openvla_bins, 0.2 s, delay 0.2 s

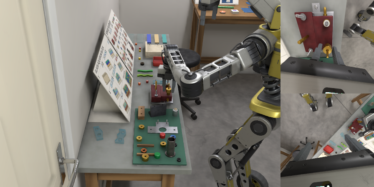R 343 -371 1617, -1 85 52, -62 40 -67, 110. L 142 -21 1606, -1 85 52, 96 15 -22, 34. Camera 889, 1 -85 -52

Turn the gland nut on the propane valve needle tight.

128 128 128 128 128 128 255 128 128 128 128 127 127 0
